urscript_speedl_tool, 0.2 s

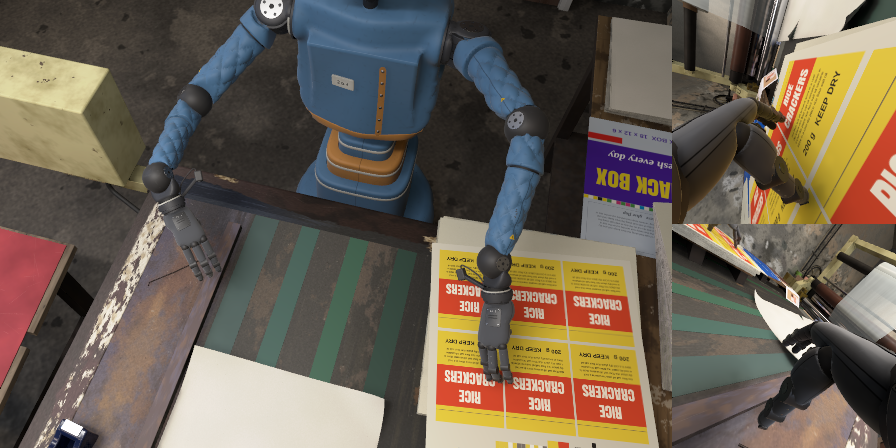R -333 1293 651, 16 95 -25, 46 -30 -83, 96, tips 17 -13 122, 29 106 123, 6 107 124, -18 107 121. L 358 1273 393, 44 84 -31, 40 13 91, 96, tips 16 13 121, 29 -106 123, 6 -107 125, -18 -107 121. Camera 1408, -1 87 50, 100 1 0

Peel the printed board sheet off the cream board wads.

speedl(in_tool([0.000, 0.000, 0.000, 0.00, 0.00, 0.00]), a=5) # right
rq_move(0) # right
set_thumb([0.000, 0.000, 0.000]) # right
set_index([0.000, 0.000, 0.000]) # right
set_middle([0.000, 0.000, 0.000]) # right
set_ring([0.000, 0.000, 0.000]) # right
speedl(in_tool([0.000, 0.000, 0.000, 0.00, 0.00, 0.00]), a=5) # left
rq_move(23) # left
set_thumb([0.000, 0.000, 0.000]) # left
set_index([0.000, 0.000, 0.000]) # left
set_middle([0.000, 0.000, 0.000]) # left
set_ring([0.000, 0.000, 0.000]) # left
